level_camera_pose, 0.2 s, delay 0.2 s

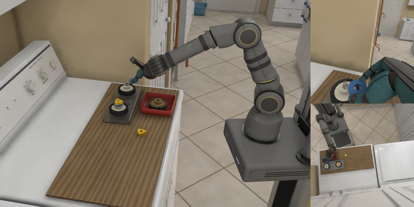R -69 676 1231, -61 76 20, 31 0 95, 18, tips 13 19 105, 12 60 105, 5 38 54. Camera 782, 1 54 84, 100 -2 0
R483669558439576520531500595018t500500500i500500500m500500500

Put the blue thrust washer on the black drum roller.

R482669563439576522535500594002t500507499i501493499m500500501
